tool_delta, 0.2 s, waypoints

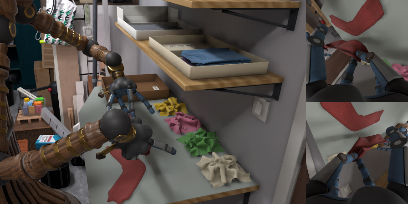R -27 549 855, 21 67 71, 21 -74 64, 0, tips 0 -11 180, 116 0 177, -2 9 181, -115 0 177. L -82 582 1155, 35 71 -61, -48 70 53, 0, tips 0 10 181, 116 0 177, 0 -7 183, -116 0 177. Camera 1552, 1 41 91, 100 -3 0

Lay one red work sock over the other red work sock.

R492485512503498501500t500533477i500500500m502456464r500500500 L499499503502496504501t500465475i500500500m500551460r500500500
